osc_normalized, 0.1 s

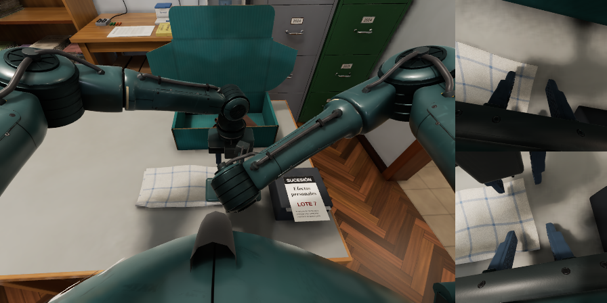R 368 -28 36, 47 -2 -88, -4 -100 0, 46. L 456 -28 35, -3 2 -100, -3 -100 -1, 48. Base. Head -3 49. Camera 107 -4 490, 66 -3 -75, -5 -100 0

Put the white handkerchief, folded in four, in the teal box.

[0.002, 0.000, -0.012, 0.000, 0.000, 0.000, 0.16, 0.002, -0.002, -0.013, 0.000, 0.000, 0.000, 0.11, 0.000, 0.000, 0.000, 0.000, 0.000]
